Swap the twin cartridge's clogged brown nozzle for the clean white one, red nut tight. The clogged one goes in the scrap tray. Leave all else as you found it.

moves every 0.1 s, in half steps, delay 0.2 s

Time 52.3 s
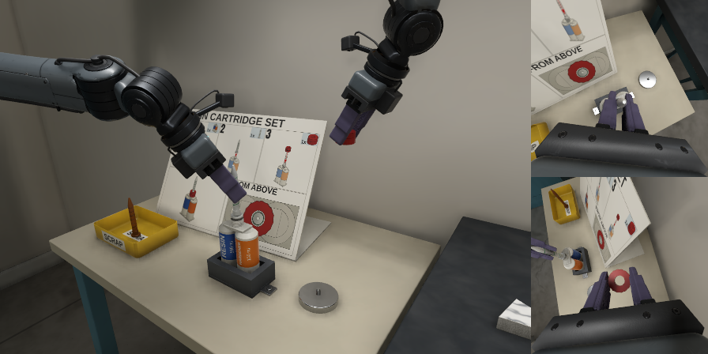C521 R534547417463586534568500574035e550449327 L485567398552583519534500406015e368506397

hold
hold
L500504500500500502519
hold
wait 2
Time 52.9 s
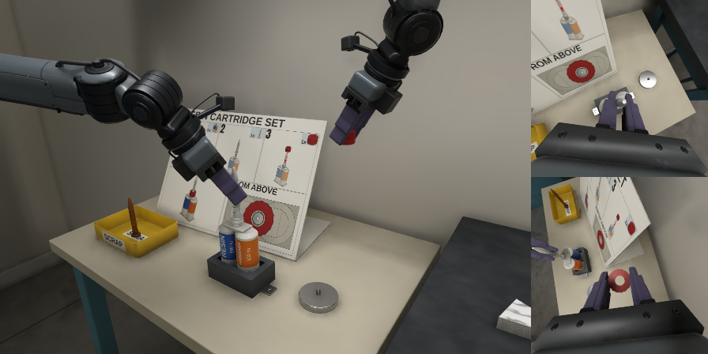C521 R534547417463586534568500574035e550449327 L486567399552584519534500406015e369506397

hold
hold
hold
hold
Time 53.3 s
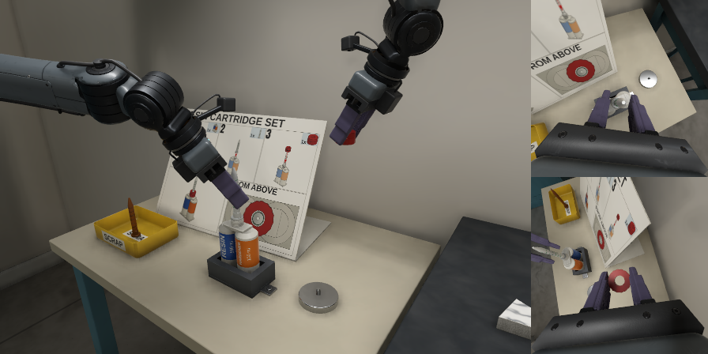C521 R534547417463586534568500574035e550449327 L486568398551584519534500406034e369506397

L492488497
R498500500 L483474494
R488500497500494500500 L471452491
R477500491500488500500 L459434487e454492495
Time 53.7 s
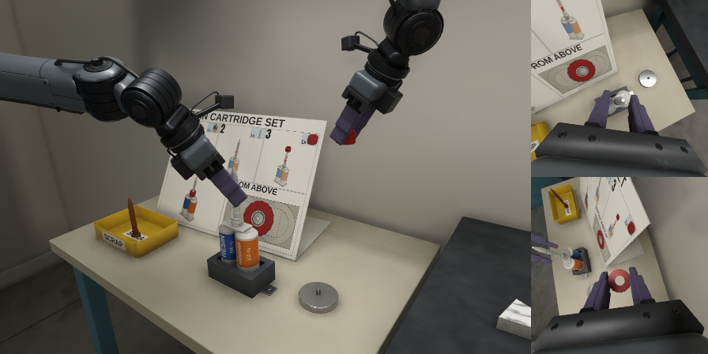C521 R534547417463586534568500574035e550449327 L484565398552584519534500406034e367505397

R455500485500478500500 L449428490e447492488
R436500477500466500500 L442434497500502500500e445490486
R419498472500456500500 L433454520500504502500e441484489
R407498469500450500500 L425478544500506502500e437474501
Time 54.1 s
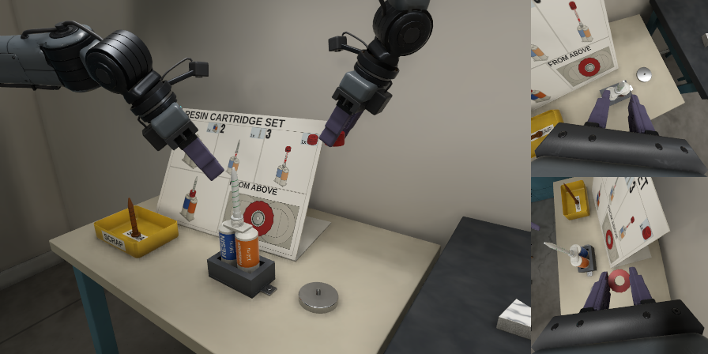C521 R522546412457586525550500586035e550448328 L471549396552583518533500406034e356503395

R401500466500448500500 L421496557498508502500e436462517
R403500465500448500500 L420506563498510504500e436448529
R407498465498448500500 L422506565500510504500e436438533
R409498465498450500500 L420506565500510502500e436432531
